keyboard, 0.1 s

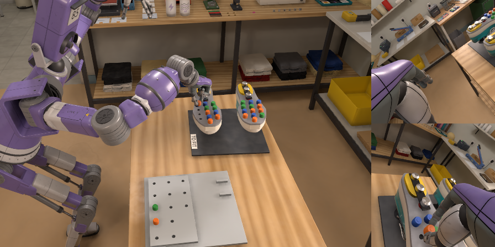R 40 727 1100, 3 100 3, 68 -4 74, 4, tips 15 33 124, 16 61 125, 6 44 64, -10 42 56. L -223 553 1521, 0 100 0, -100 0 -10, 96, tips 15 12 123, 21 -106 124, 4 -106 125, -13 -107 122. Base. Camera 911, -1 60 80, 100 1 0

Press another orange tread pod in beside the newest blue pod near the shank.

R> a1 f6 s1 x4
